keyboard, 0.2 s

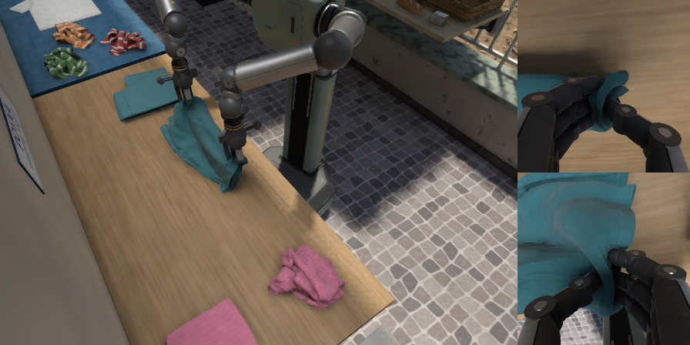R -290 921 1136, 1 100 0, -41 1 91, 3, tips 0 -9 143, 23 12 147, 0 11 145, -23 12 147. L -82 922 828, 1 100 0, 40 0 -92, 5, tips 0 7 143, 23 -12 147, 0 -16 146, -23 -16 148. Base. Camera 1898, -1 77 64, 100 1 0

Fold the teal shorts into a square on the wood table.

R> d12 f11 w8 x3 L> d14 f10 w8 x5
